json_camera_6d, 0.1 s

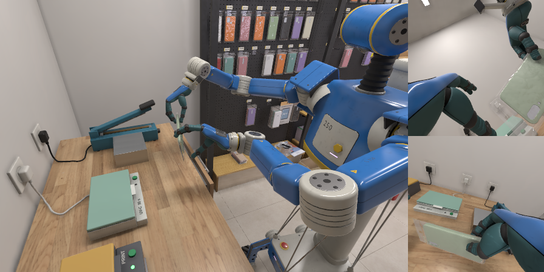R -107 -65 854, 9 98 16, -100 9 1, 6, tips 15 34 124, 22 54 125, 3 55 125. L -58 28 709, -87 44 21, 48 71 51, 93, tips 15 7 125, 21 -101 126, 4 -101 125. Base. Camera 567, 1 -86 -51
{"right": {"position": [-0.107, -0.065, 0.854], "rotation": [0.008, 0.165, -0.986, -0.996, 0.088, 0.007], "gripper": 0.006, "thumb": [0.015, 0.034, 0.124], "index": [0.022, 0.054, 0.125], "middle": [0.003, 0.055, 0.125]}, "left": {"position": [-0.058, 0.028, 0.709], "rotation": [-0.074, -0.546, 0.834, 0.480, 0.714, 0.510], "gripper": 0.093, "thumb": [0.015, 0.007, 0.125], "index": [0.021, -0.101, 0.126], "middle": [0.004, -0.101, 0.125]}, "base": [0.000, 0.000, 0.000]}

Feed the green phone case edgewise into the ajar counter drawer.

{"right": {"position": [-0.096, -0.082, 0.891], "rotation": [0.134, 0.271, -0.953, -0.990, 0.067, -0.121], "gripper": 0.000, "thumb": [0.016, 0.046, 0.120], "index": [0.021, 0.046, 0.122], "middle": [0.004, 0.051, 0.123]}, "left": {"position": [-0.045, 0.033, 0.691], "rotation": [-0.176, -0.541, 0.822, 0.589, 0.611, 0.528], "gripper": 0.092, "thumb": [0.015, 0.007, 0.125], "index": [0.021, -0.101, 0.126], "middle": [0.004, -0.101, 0.125]}, "base": [0.000, 0.000, 0.000]}
